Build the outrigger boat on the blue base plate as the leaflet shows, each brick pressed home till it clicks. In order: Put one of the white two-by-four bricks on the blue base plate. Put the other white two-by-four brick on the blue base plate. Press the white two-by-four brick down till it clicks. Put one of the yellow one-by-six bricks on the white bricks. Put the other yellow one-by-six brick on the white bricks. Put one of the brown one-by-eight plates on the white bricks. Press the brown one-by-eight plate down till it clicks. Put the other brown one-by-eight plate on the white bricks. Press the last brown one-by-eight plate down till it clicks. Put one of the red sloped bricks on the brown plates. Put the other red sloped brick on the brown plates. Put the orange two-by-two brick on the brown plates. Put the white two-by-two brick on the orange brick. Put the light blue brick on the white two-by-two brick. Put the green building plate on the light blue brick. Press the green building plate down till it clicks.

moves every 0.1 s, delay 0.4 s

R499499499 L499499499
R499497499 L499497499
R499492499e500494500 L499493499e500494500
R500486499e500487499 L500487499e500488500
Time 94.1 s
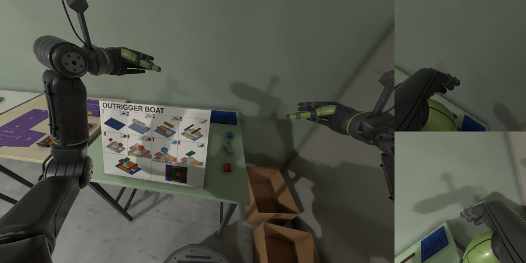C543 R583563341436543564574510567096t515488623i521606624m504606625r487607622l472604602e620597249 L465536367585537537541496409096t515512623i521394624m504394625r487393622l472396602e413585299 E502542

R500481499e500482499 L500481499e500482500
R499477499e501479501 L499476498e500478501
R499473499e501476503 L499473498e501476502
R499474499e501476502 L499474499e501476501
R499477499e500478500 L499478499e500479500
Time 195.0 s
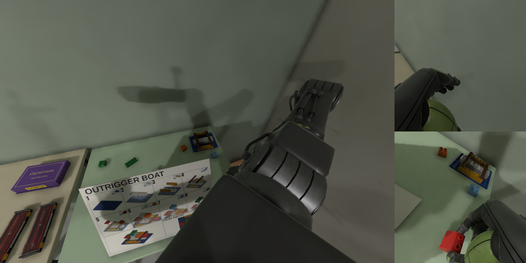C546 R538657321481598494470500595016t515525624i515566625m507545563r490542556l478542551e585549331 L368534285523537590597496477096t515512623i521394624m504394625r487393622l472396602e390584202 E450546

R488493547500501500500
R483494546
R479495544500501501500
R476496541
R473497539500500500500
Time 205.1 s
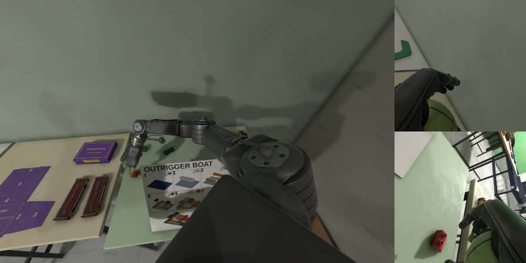C546 R420655335462593504487499401036t515512624i515582625m507543574r490540566l479539560e506592336 L369534285523537590597496477096t515512623i521394624m504394625r487393622l472396602e390584201 E450546

hold
R502511497500499501500t500505500i500495500
R502523495
R502526495500499501500i500495500
R502520498t499504500i500495500
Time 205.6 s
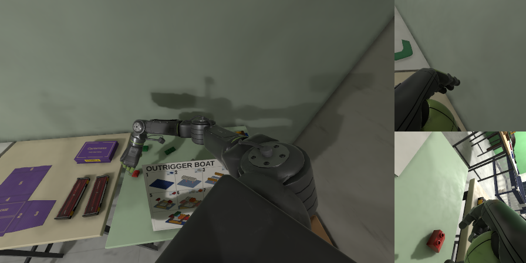C546 R421655336462593504487499401036t515512624i515582625m507543574r490540566l479539560e507592336 L369534285523537590597496477096t515512623i521394624m504394625r487393622l472396602e390584202 E450546

R502513499i500495500
R501506499t500503500i500494500
Rt500504500i500494500
Rt500504500i500494500
Rt500504500i500494500
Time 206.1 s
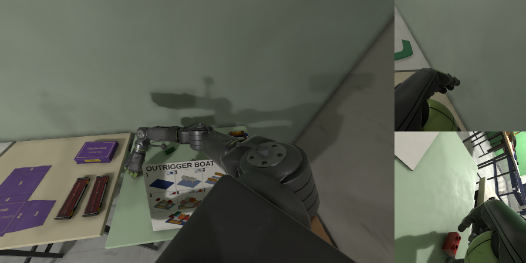C546 R421666334461592503488498401026t515518624i515574626m507543574r490540566l479539560e505597332 L369534285523537590597496477096t515512623i521394624m504394625r487393622l472396602e391584202 E450546

Rt500504500i500494500
Rt500504500i500496500
Rt501505499i501494498
Rt501511498i502489497m500500497r500500497l500500498
R501498500t501516496i502484495l501500497
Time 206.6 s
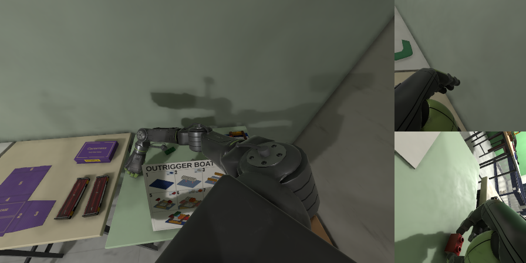C546 R421667334461592503488499401018t515522624i515567626m507543574r490540566l479539560e504597332 L369534285523537590597496477096t515512623i521394624m504394625r487393622l472396602e391584202 E450546

R501494499m500500497r500500497
R501489499t501517496i502484495m500500497r500500497l501501497
R501483499m500500497r500500497
R502480500m500500497l500500498
R501485500m500500497r500500497l500500498
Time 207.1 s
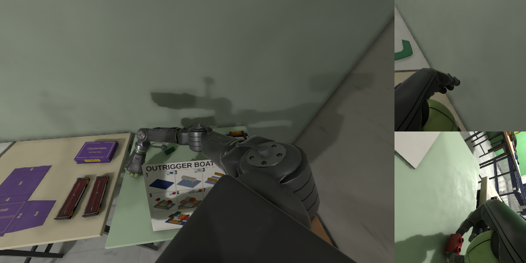C546 R421666334461592503488499401016t515524624i515565625m507543571r490540563l479539557e505597332 L369534285523537590597496477096t515512623i521394624m504394625r487393622l472396602e391584202 E450546

hold
Rm500500497r500501497l500501498
hold
R501499499m500500497l500501498
hold
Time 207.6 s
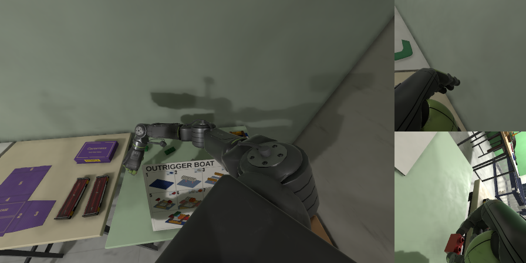C546 R421660334461592504488499401016t515524624i515565625m507544567r490540559l479540554e507595335 L369534285523537590597496477096t515512623i521394624m504394625r487393622l472396602e391584202 E450546

R501499499m499501498r499501499l500501499
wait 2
R503489503500507500500m500501500r500502499
R507478508500515500500e524492514
R516469519500521500500e536487518
R523466529500525500500e543483518
R529466535500526501500
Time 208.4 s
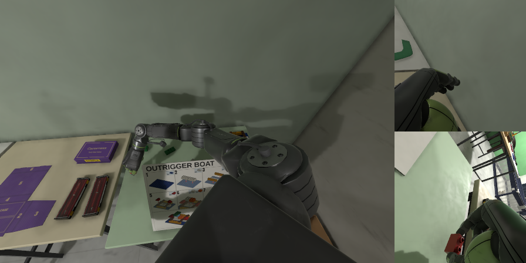C546 R422659334461592504487499401016t515524624i515565625m506545562r490542556l478541551e509595336 L369534285523537590597496477096t515512623i521394624m504394625r487393622l472396602e391584202 E450546

R532470536500524500500
R535473537499524500500
R537475537499524500500
R540478536500523500500
R542480534500523500500
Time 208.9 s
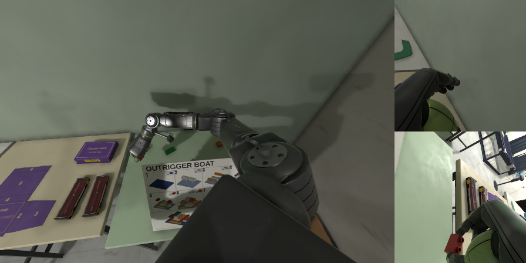C546 R432642349466592520447499415016t515524624i515565625m506545562r490543556l478542551e532585345 L369534285523537590597496477096t515512623i521394624m504394625r487393622l472396602e390584202 E450546

R544482533500523500500
R545484532500523499500e537475495
R547486530500524499500
R548488528500524500500
R551491526500523500500
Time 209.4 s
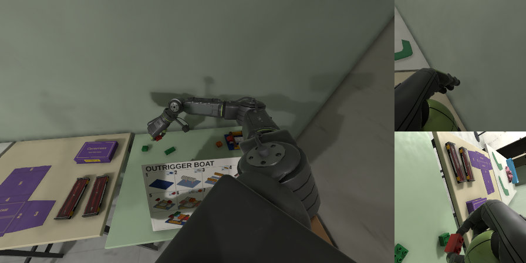C546 R454630370478592532416498446016t515524624i515565625m506545562r490543556l478542551e556575345 L369534285523537590597496477096t515512623i521394624m504394625r487393622l472396602e390584202 E450546

R553492525500523499500
R553495522500523499500
R554498519500524500500
R555500517500524500500
R556502515500524499500
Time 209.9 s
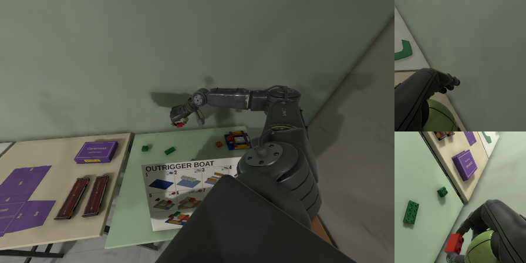C546 R482624387494593537401499488016t515524624i515565625m506545562r490543556l478542551e574561339 L369534285523537590597496477096t515512623i521394624m504394625r487393622l472396602e390584202 E450546

R556504512500524499500
R557506509500524500500
R557509507500523500500e512487487
R557511505500524500500
R555513502501524500500
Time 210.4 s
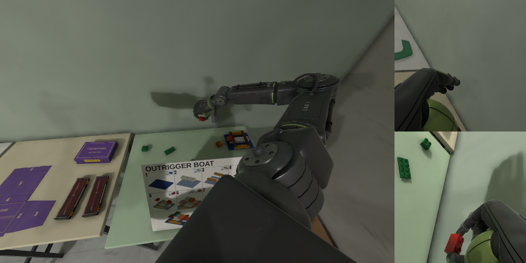C546 R512625397512593535405500533016t515524624i515565625m506545562r490543556l478542551e585547331 L368534285523537590597496477096t515512623i521394624m504394625r487393622l472396602e390584202 E450546

R556516500500524500500
R555518498500524500500
R553520496500524499500
R551523493500524499500
R548526492501525500500
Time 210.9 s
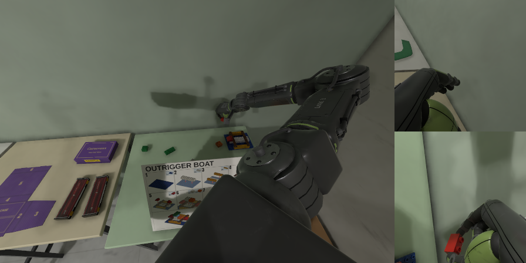C546 R544632400525593527429499570016t515524624i515565625m506545562r490543556l478542551e591542324 L368534285523537590597496477096t515512623i521394624m504394625r487393622l472396602e390584202 E450546

R541527492501524500500
R532526492500522500500
R520522494500518500500
R511516496500514500500
R504508497500508499500
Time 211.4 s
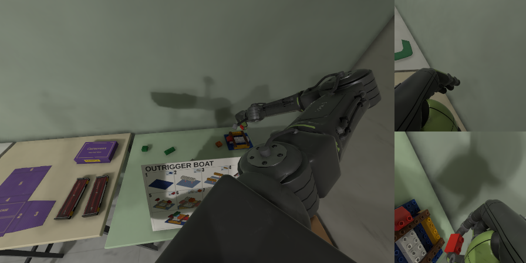C546 R572645398534593512467500595016t515524624i515565625m506545562r490543556l478542551e592546324 L368534285523537590597496477096t515512623i521394624m504394625r487393622l472396602e390584202 E450546

hold
hold
R500498499
hold
hold
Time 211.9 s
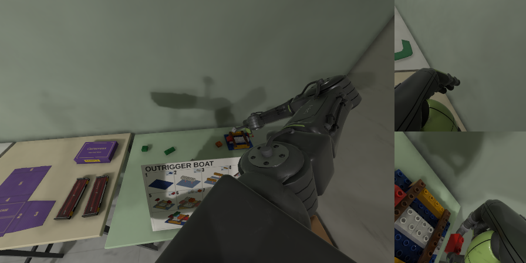C546 R580655395537593503492500600016t515524624i515565625m506545562r490543556l478542551e589550327 L368535285523537590597496477096t515512623i521394624m504394625r487393622l472396602e390584202 E450546

R499499499
hold
R499498499
hold
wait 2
R500504498500499502500
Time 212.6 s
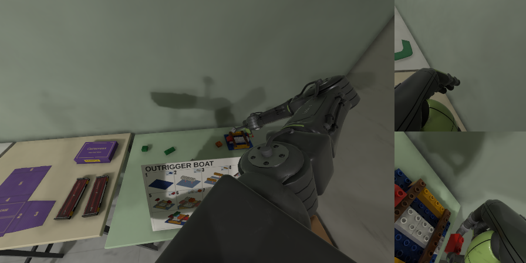C546 R580655395537593503492500600016t515524624i515565625m506545562r490543556l478542551e589550328 L368535285523537590597496477096t515512623i521394624m504394625r487393622l472396602e390584202 E450546

R499508498499499502500
R499509498499499501500
R499507499
R500504499
R499501499
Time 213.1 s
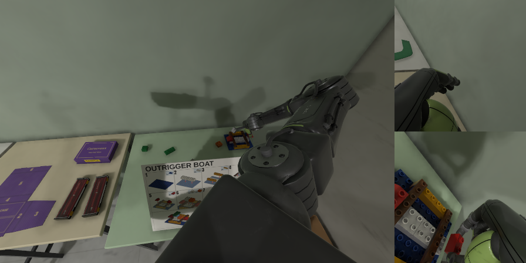C546 R580657395535594502491501600016t515524624i515565625m506545562r490543556l478542551e588551328 L368534285523537590597496477096t515512623i521394624m504394625r487393622l472396602e390584202 E450546

R499500498
R499501498
hold
hold
R501499500500494500500
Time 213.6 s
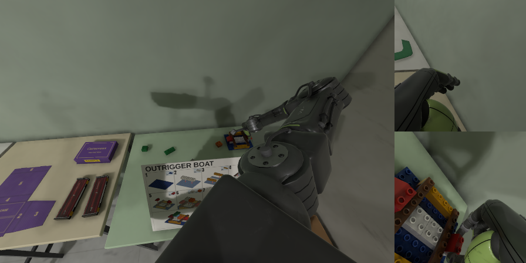C546 R579660395535594502491501600016t515524624i515565625m506545562r490543556l478542551e587552330 L368534285523537590597496477096t515512623i521394624m504394625r487393622l472396602e390584202 E450546

R501500500500490500500
R502500500500493500500
R501499499t500516496
hold
hold
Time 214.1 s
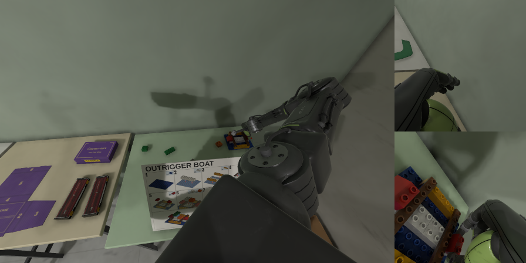C546 R579660395535594505483501599016t515524624i515565625m506545562r490543556l478542551e587552330 L368535285523537590597496477096t515512623i521394624m504394625r487393622l472396602e390584202 E450546

hold
R501500500
R503500501
hold
hold
hold
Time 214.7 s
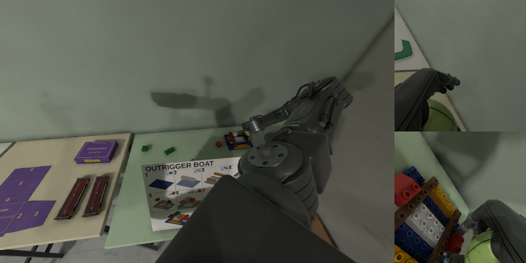C546 R579660396535594505482501598016t516524624i515565625m506545562r490543556l478542551e587552330 L368535285523537590597496477096t515512623i521394624m504394625r487393622l472396602e390584202 E450546

R501499500500498500500
R502499501
hold
R501499499500499500500
hold
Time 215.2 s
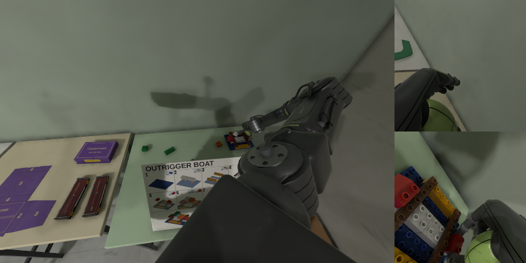C546 R580660396534594506480501598016t515524624i515565625m506545562r490543556l478542551e587552330 L368535285523537590597496477096t515512623i521394624m504394625r487393622l472396602e390584202 E450546

hold
R500501499t500522494i504479493
R500503499t500523493i504477492
R500505498
R500506498
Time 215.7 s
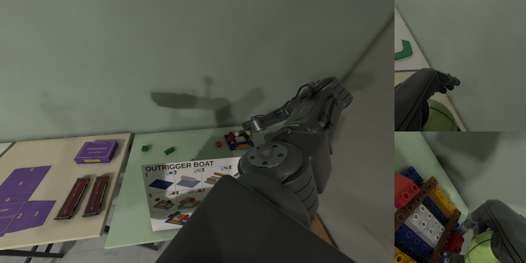C546 R581660397534594506479501598016t515524624i515565625m506545562r490543556l478542551e587552330 L368535285523537590597496477096t515512623i521394624m504394625r487393622l472396602e390584202 E450546

R500506499
R500508499
hold
R501507498
hold
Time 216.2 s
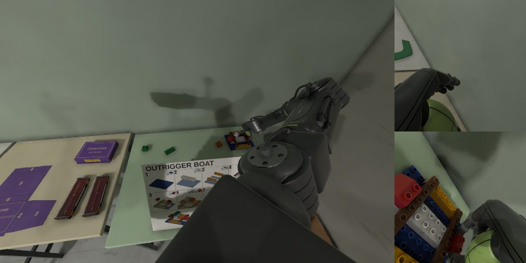C546 R581661397535594506479501598016t514524624i515565625m506545563r490543556l478542551e586553331 L368535285523537590597496477096t515512623i521394624m504394625r487393622l472396602e390584203 E450546

hold
Rt504522494
hold
R501506498t503517496i503482494
R500504497t501506499i501494499
R500502496t500499500i500501500
R500500496t499496500i500503500
R500497497500500501500t500494500i500504500
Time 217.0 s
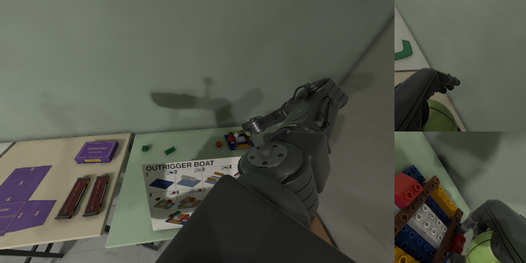C546 R581662397535594507479501598016t514524624i515565625m506545563r490543556l478542551e586553331 L368535285523537590597496477096t515512623i521394624m504394625r487393622l472396602e390584203 E450546

R500493497t501485500i501516499m500499505r500498504l500499501
R500489496t501490500i500516499m500498507r500499503l501498505
R500486497i500510500m500498507r500498507l500499504e508496493
R498484498t501500500i500502500m500500506r500499504l500499503
R489482495500497500500m500500505r500500504l500500502
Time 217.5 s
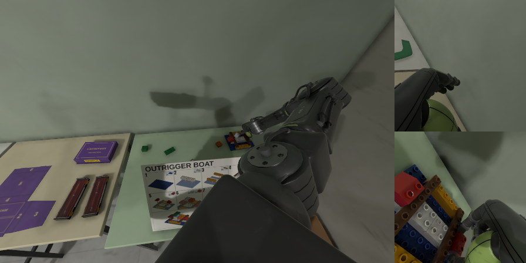C546 R580661395534594506479501598026t514518624i515573626m506545564r490543556l478541551e587552329 L368534285523537590597496477096t515512623i521394624m504394625r487393622l472396602e390584202 E450546

R479482492500494500500t501500501i500499500r500500502
R467486488501493500500r500500502l501500502
R459491486501493499500r500500502
R455495485501493500500r500500502l500500502
R455497484500493500500r500499501l500500502
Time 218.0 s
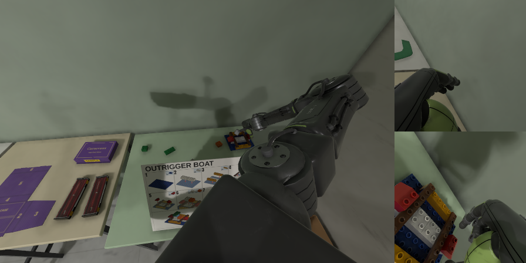C546 R576653393534594508475501597036t515512624i515582625m506543574r490541563l478540556e591548325 L368534285523537590597496477096t515512623i521394624m504394625r487393622l472396602e390584202 E450546

R455499485500493500500r500499501
R457502485501493500500
R459505486501493500500
R465508487501494500500
R475510490500494500500
